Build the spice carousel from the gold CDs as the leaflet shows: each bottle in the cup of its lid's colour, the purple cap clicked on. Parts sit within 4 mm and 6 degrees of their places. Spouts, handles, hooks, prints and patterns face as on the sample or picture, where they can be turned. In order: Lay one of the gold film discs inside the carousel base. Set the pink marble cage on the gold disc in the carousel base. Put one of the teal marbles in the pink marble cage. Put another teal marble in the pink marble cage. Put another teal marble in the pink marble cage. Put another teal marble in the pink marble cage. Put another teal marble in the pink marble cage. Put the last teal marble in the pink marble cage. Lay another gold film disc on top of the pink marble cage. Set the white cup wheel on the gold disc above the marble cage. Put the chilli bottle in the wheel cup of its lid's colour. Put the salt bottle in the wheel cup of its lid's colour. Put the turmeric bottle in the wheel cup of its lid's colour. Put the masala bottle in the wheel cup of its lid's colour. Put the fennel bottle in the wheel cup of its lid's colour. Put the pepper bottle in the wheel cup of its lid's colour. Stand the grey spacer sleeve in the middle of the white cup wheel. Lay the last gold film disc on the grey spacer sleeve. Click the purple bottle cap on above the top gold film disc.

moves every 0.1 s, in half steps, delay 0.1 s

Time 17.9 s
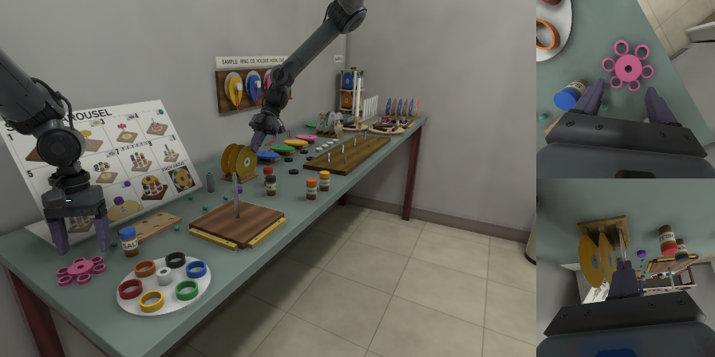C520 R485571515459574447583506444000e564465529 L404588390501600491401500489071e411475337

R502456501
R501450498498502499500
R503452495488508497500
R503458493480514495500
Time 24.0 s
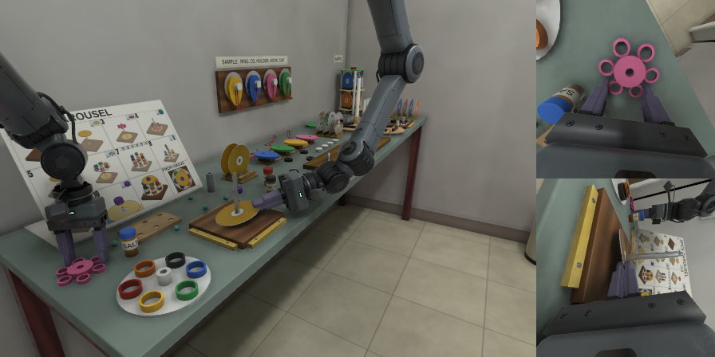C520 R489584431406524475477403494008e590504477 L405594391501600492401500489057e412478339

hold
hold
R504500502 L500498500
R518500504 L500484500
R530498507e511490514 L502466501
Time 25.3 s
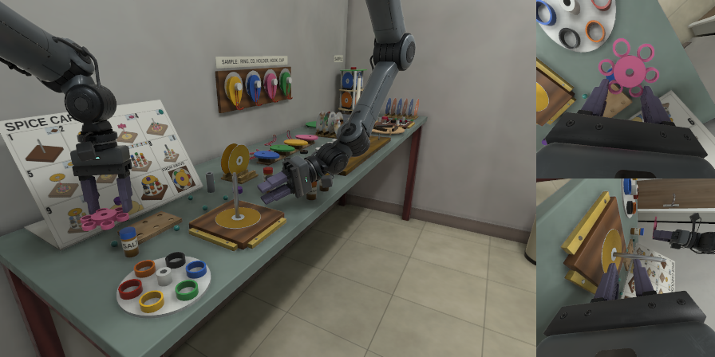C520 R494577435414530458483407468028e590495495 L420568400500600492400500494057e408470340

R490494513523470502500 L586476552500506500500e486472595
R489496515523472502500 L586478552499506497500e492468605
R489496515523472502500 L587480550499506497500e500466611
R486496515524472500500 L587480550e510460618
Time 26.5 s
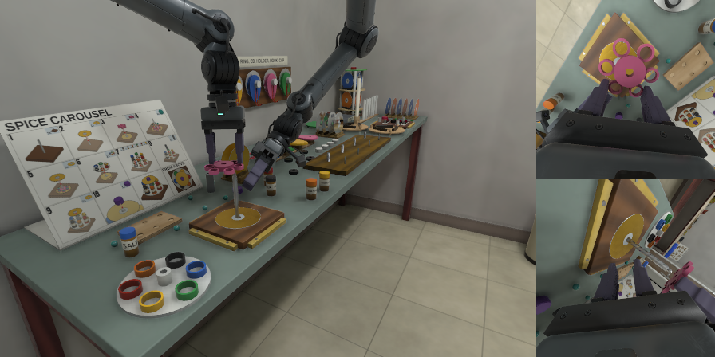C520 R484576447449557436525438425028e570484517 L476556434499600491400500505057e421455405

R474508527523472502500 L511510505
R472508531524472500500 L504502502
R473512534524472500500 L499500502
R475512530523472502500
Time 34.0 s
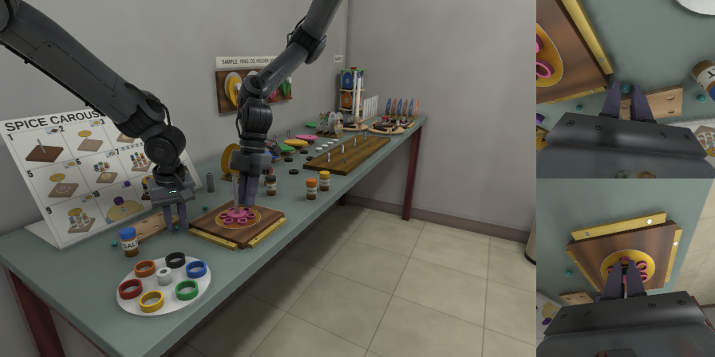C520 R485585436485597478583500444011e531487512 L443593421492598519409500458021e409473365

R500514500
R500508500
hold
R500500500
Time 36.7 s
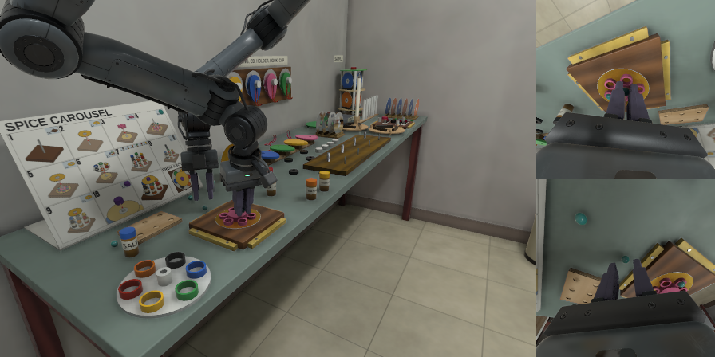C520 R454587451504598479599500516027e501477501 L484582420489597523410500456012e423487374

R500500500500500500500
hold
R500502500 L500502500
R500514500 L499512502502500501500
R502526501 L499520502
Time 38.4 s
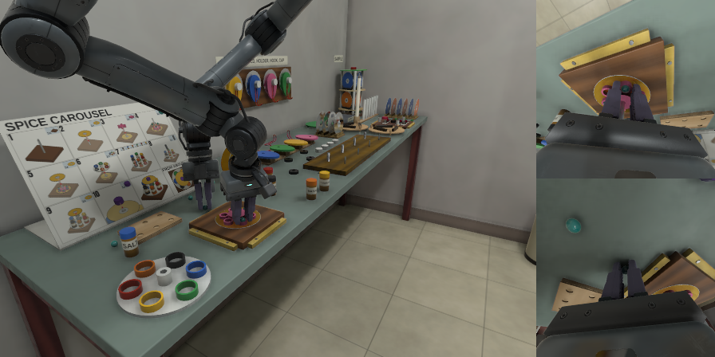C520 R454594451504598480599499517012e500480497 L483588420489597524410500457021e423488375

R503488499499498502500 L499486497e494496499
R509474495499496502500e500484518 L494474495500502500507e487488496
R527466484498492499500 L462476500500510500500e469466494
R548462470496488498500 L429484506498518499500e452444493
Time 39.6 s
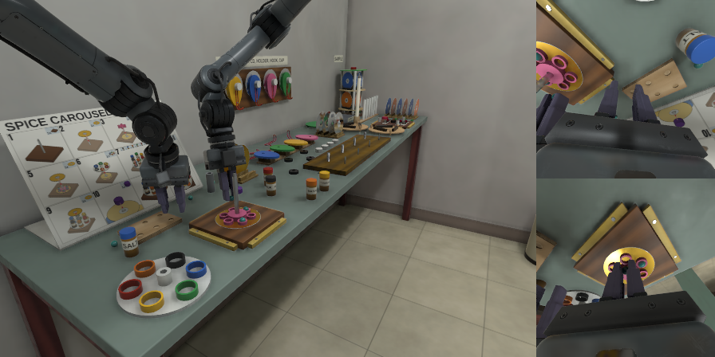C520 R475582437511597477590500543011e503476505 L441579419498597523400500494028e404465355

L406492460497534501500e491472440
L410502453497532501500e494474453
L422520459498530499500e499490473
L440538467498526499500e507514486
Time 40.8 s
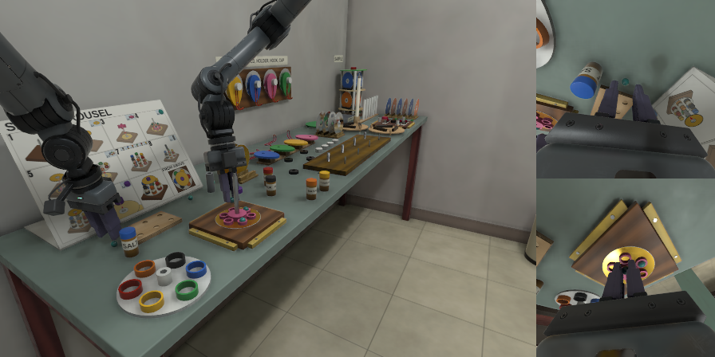C520 R475582436512596476590500543011e503476505 L411587405507598520406500534028e403461343

R502520501 L500526500
R503524499 L503530499
R500522500 L502528501
R497512501 L500518500
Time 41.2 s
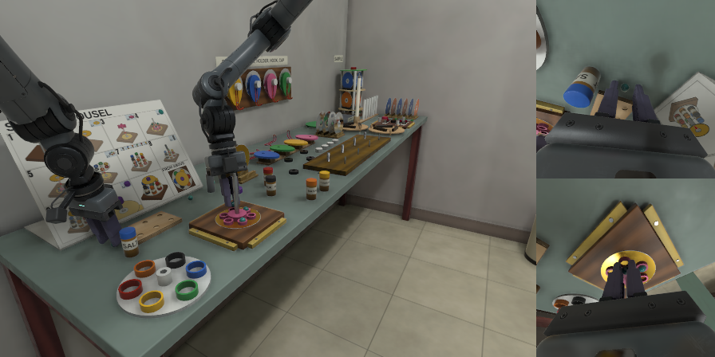C520 R476586436512597477590499544011e503478503 L411592405507598519406500534028e404465344

hold
R500500500
R500500500500498500510 L500500500500500500472
R500500500500498500509
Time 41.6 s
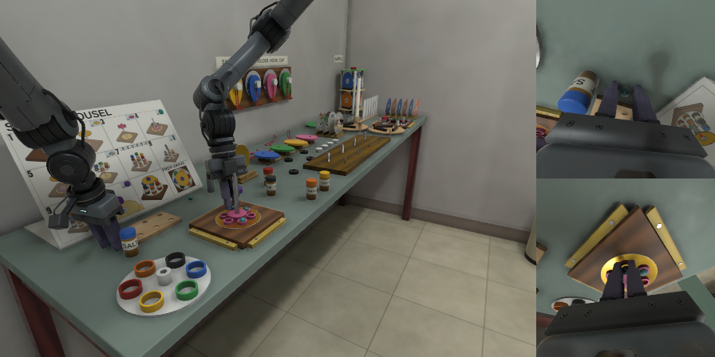C520 R476588436511597477590500544011e504479502 L411594405507598520406500534028e405466345

R500500500
hold
hold
hold
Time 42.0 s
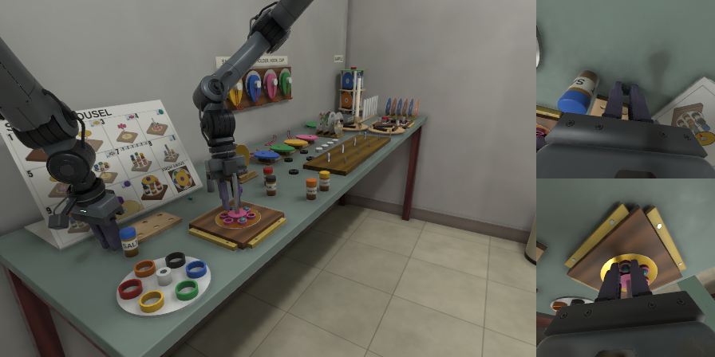C520 R476588436511597477590500544020e503479502 L411594405507598520406500534014e405466345

R500498500 L500496500
R498484504 L500482500
R496470509500504500507 L504466502
R490466517502512501500 L525456518
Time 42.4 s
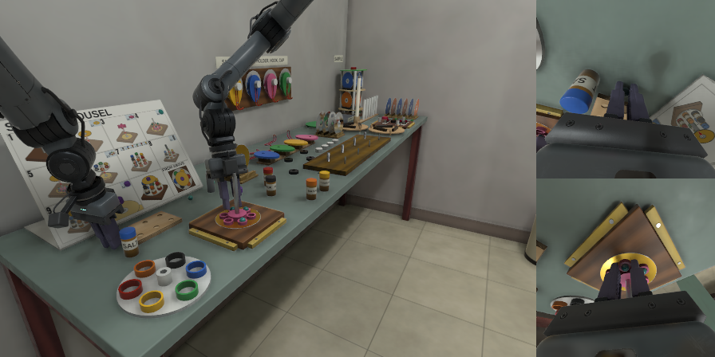C520 R476586437512597477590500544020e503478503 L412593405507598519406500534012e405465345

R488468525504522500500 L550456535501500498500e491480509
R489474537505528498500 L572468548503500499500
R484478543508532497500 L585480554503502499500
R480480555508534497500 L594486549
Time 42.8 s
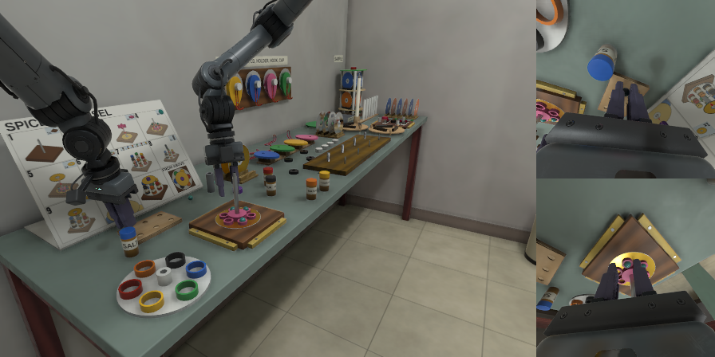C520 R473579442508597478595499530027e506475508 L421584412507598521406500534012e403462346

R475482566507534499500 L596486539501500498500e508518539
R473484580507534499500 L602488527503500499500e510520534
R469484587507534499500 L604488514503502499500e511524528
R469486583505534498500 L604488501e513526519
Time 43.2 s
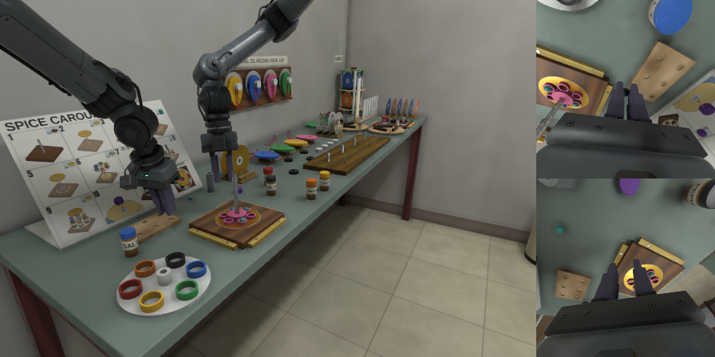C520 R468575457504598483600496504027e511471514 L443581420508597522406500535012e405467354

R472488577505534498500 L602490491503500499500e516528518
R472490573507534499500 L600498490
R475492572508534497500 L590506492501500498500
R475496570508534497500 L562514501
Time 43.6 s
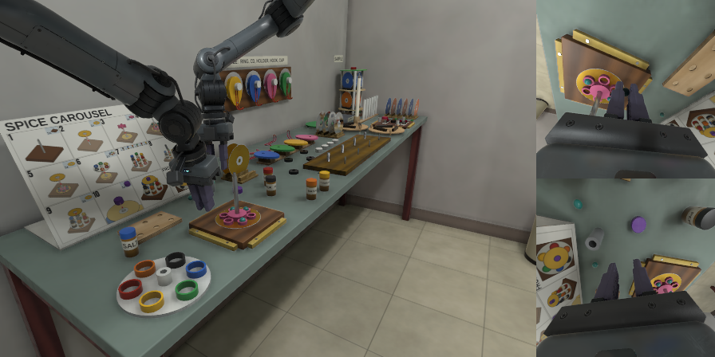C520 R461572474501599486597495478027e514467519 L465579420509597523406500535012e409473359

R476500564507534499500e500490504 L531520508501502498500
R480506557507534499500 L513514506
R481512553509534500500 L502506501500500500500
R483522545507534499500
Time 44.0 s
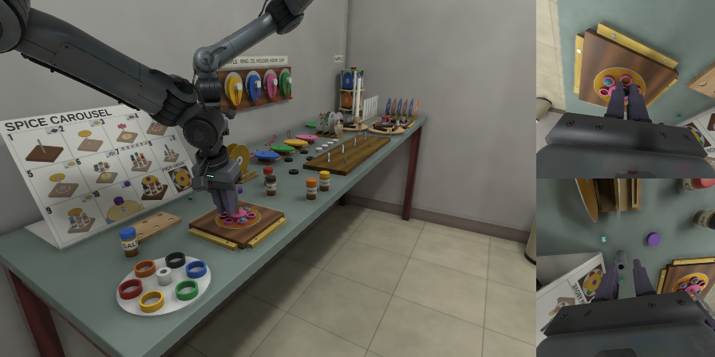C520 R456572489500600492588496453027e514465520 L475582421510597524407501536012e413479362

R486532540507534499500
R486544533507532499500 L500498500
R491554524507528499500
R496548513505522498500
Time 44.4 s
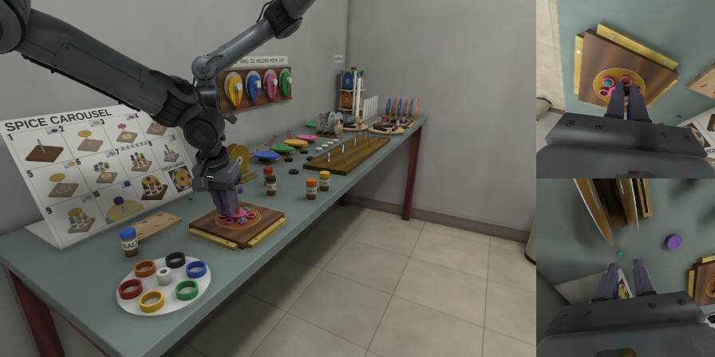C520 R453579498500600497573498432027e513470516 L474582421510597524407500536012e413479362

R497534505504514500500
R498516504502508501500
hold
R500500500
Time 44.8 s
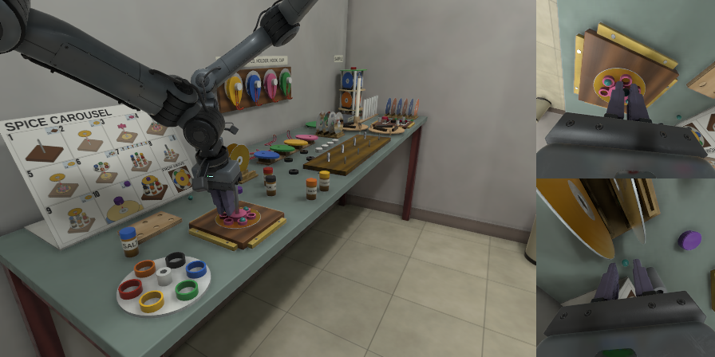C520 R452587500500600500564500423027e511474512 L474582420510597524407500536012e413479362

hold
hold
hold
R499512502500498500500 L502512501502500501500
R499526502 L502522501
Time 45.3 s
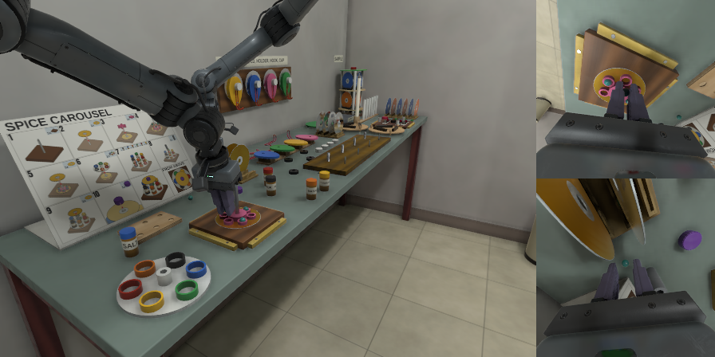C520 R452587500500600500564500423027e511474512 L474582421509597524407500536012e413479362

R501532498 L503526499
R498528499502500501500 L500522500
R499516502 L499512502
L499504502
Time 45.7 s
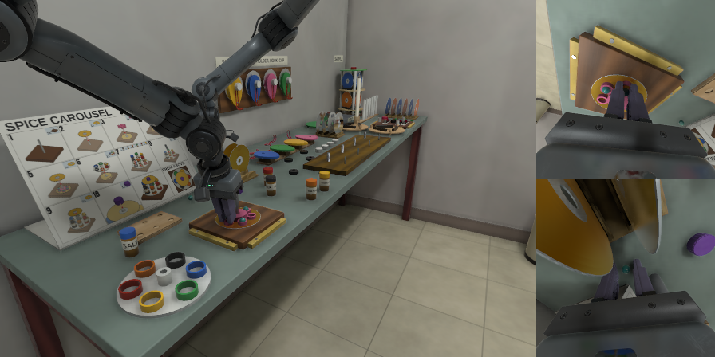C520 R452594500500600500564500424027e509477509 L475588420509597524407500536012e414481362

hold
R500500500500500500472 L500500500500500500510
L500500500500500500509
hold
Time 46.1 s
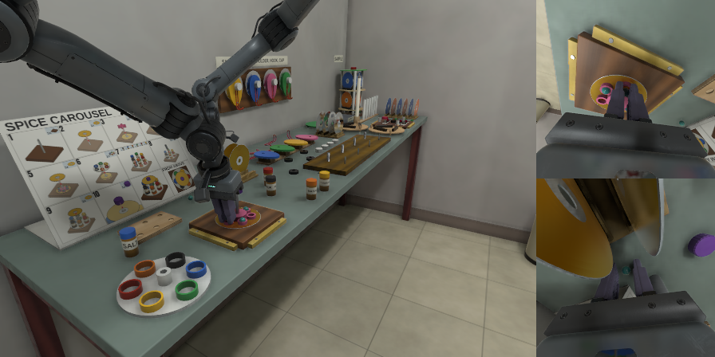C520 R452594500500600500564500424027e509478508 L475588421509596525407500536012e415482362

hold
hold
hold
R500496500 L498498499
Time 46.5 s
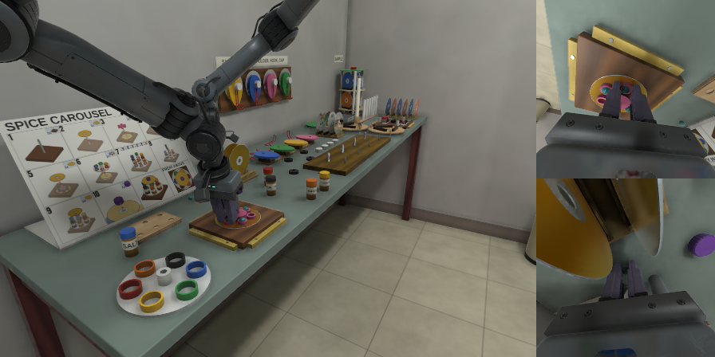C520 R452594500500600500564500424012e509478508 L475588421509596525407500536021e415482362

R500482500 L496486498e492488503
R504466497499504502500 L489474504500504500507
R521460479498514504500 L471478533499512502500
R542464458497524507500e557490543 L455490563497518501500
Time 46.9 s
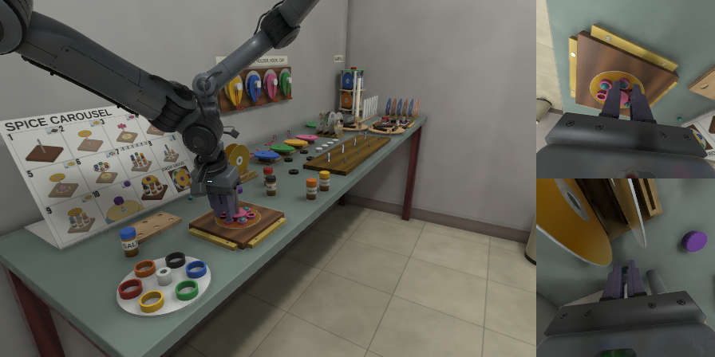C520 R453589499499600500562501422011e511476511 L472584421510597524408500538021e413479363

R560476440497526507500e566498538 L446496581497522501500
R570488427497524507500e568510526 L439498586497524501500
R569494415498528510500e566518516 L436496587497524501500
R566496412497532512500e559524506 L436496589499524502500
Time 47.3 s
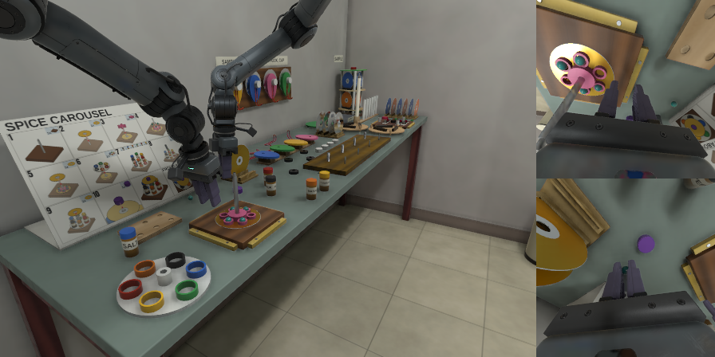C520 R466584485493600499546503411011e524476519 L460583439513597521415500553028e412474374

R559498409495532511500e548528496 L437498590499522502500
R550498404496530509500 L439502586496520503500
R544498399496528509500 L441508583496522503500
R540498397496528509500 L446516572499524502500
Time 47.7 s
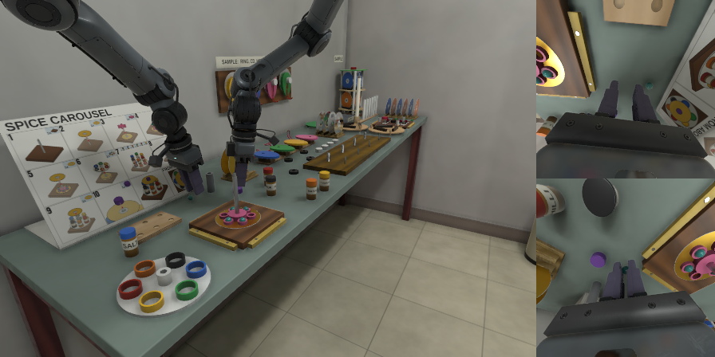C520 R479583464484599499523503403011e535482518 L446583459515598516426500567028e416470389

R534498396498526510500 L464518547499520502500
R528498394498524508500e498544457 L483518523499514502500
R525498397497524507500e492542452 L493512506499508502500
R518496407497522507500
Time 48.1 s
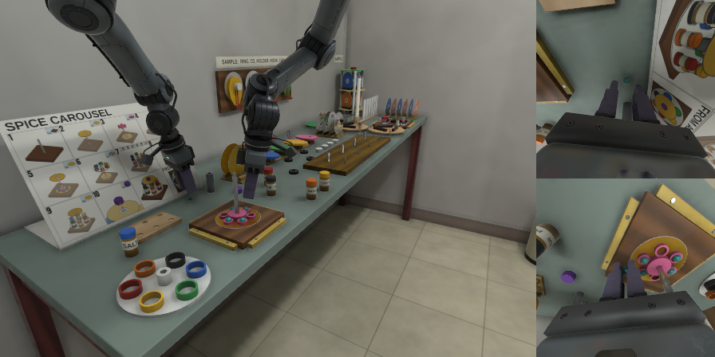C520 R486583441478598501503501400011e538492510 L440587468517598513436500577028e426471401

R511498430499516506500
R508500455500510504500
R503500479
hold
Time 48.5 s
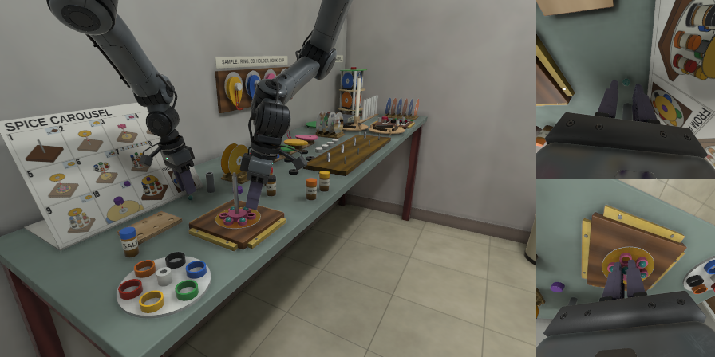C520 R489582428474597503491500400011e537499502 L439587468516598513436500577028e426471401

R500500500498500499500
hold
R500500500500500500500
R500502500 L500502500
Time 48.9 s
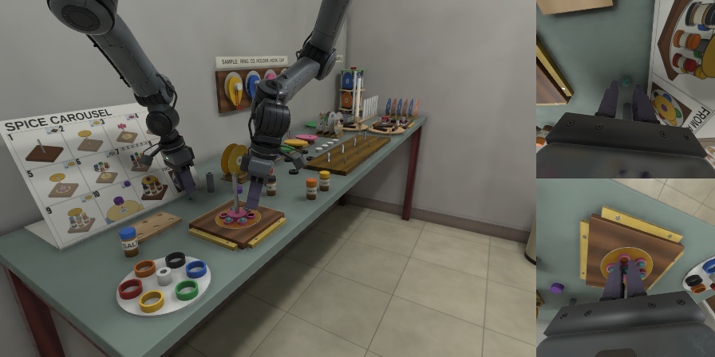C520 R489582427475597502491500400011e537499501 L439587468516598513436500577028e426471401

R499510502 L500514500
R500520504 L500526500
R501524503 L502530501
R499522502 L500528500
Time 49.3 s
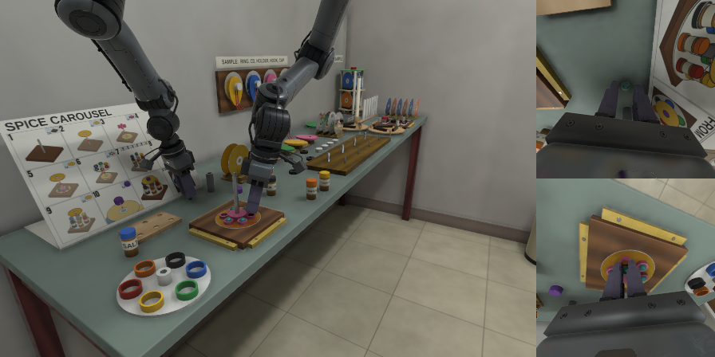C520 R489585428474597502491500400011e536499501 L439591468516598513436500577028e428473402

R500512500e485496499 L497516501
Re489496499
L500500500
R500500500502500501510 L500500500500498500472
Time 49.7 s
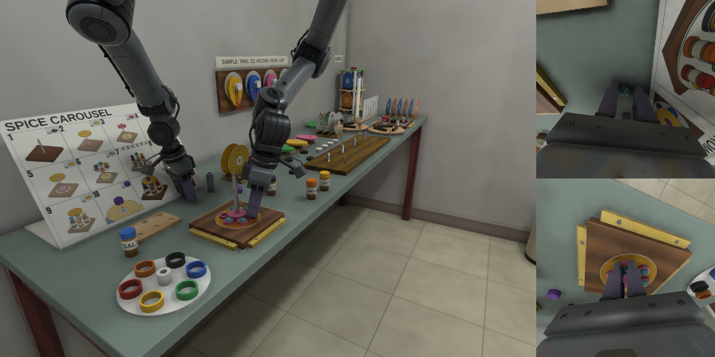C520 R489587428474597502491500400011e533498502 L439594468516598513436500577028e431475403

R500500500502500501509
hold
hold
hold
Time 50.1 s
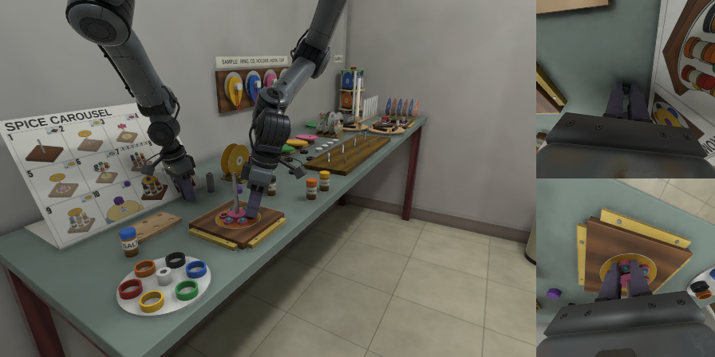C520 R488587428474597503491501400020e533498501 L439594468516598513435500576013e431475403

hold
R502498501 L501498498
R504486502 L503488495500502500500
R505472509499498502497 L508478488500506500500
R502470538497488505500 L524474467501514498500e458472478
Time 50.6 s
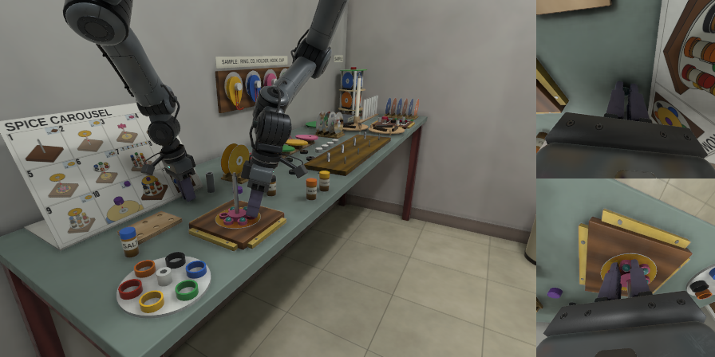C520 R489586428474597503491501400020e534498502 L440593467516598513436500577012e430475402

R497476572498478510500 L541474446501522498500
R492476591497472512500 L551472431501526498500
R493476599494470513500 L556472425502528496500
R494476601494470513500 L557474423500526496500
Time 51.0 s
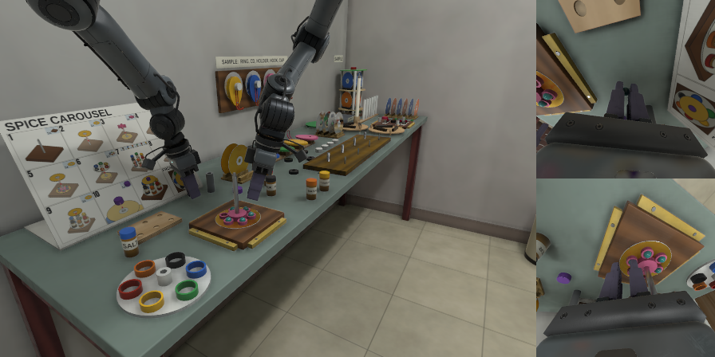C520 R488580442468595497506499400017e535484516 L447587457518598512448500585012e420469395

R493474603496468513500e575428556 L558476424500524496500e473480469
R492476600495468515500 L558478424501524498500e477484474
R492476600495470515500 L558482424499526497500e482504463
R491476602496470513500 L552490438499528497500e491512472
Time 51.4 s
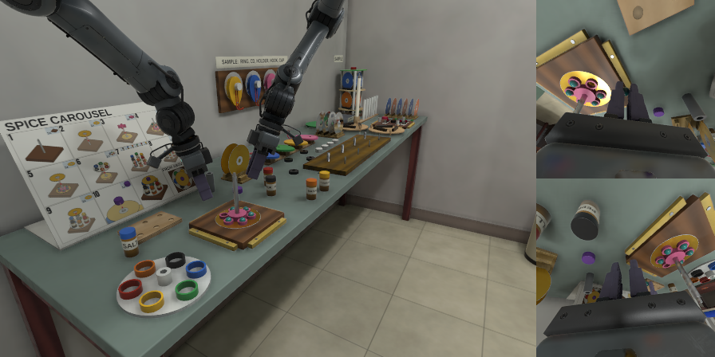C520 R487575464460590484530496405017e549467529 L460581440522597509465500594012e413464387

R491476602496468513500 L541500455502528496500
R491476602496468513500 L529510476501522498500
R492476600494470513500e542470505 L519514489499512497500
R491474602494472513500 L508508497498506499500
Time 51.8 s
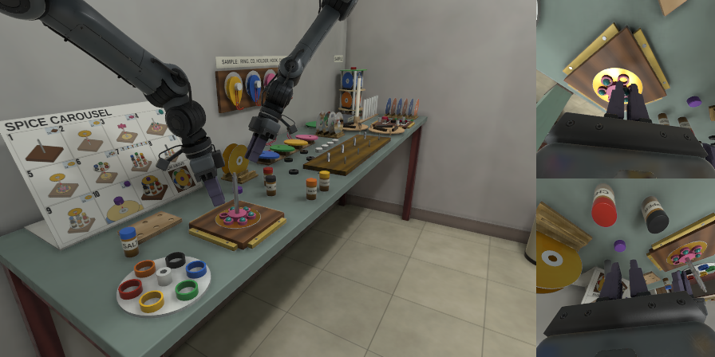C520 R485569487456585471552498415017e560454534 L469581429525597504484500599012e412467384

R492476600497474512500 L501502498500502500500
R489480601497474512500
R490484599495474511500
R492492582495472511500
